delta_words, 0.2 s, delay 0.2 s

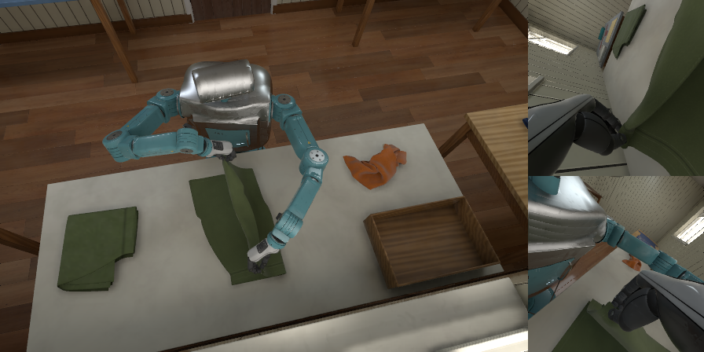R -127 1002 580, -1 100 8, 98 0 21, 0, tips 13 45 121, 17 59 125, 4 57 125. L 17 1076 182, 9 90 -42, 95 5 31, 0, tips 16 -42 123, 21 -57 125, 4 -54 124. Base. Camera 1208, 2 89 45, 100 -3 0

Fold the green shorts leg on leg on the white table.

R left 51 down 47 near 10 tipaway 0t505521490i502479491m501492496 L left 29 down 23 near 6 tipnear 1t500490496i500509497m500501499 B500500500
